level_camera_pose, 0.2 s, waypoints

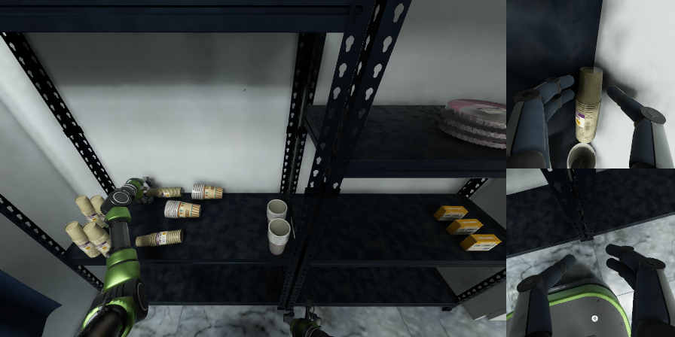R 173 844 214, 12 84 52, 98 -3 -18, 44, tips 0 -31 145, 12 30 146, -12 31 146. L -500 660 659, -2 79 61, -3 -61 79, 48, tips 0 33 145, 12 -32 147, -12 -32 146. Base. Head 0 38. Camera 1277, 0 62 79, 100 0 0
R543711303512584552598497482044t500500500i500500500m500500500 L375665415498579561497439579048t500500500i500500500m500500500 B500500500 E500500

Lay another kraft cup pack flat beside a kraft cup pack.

Ri500499500 L375669417498579561497439579049t500499500
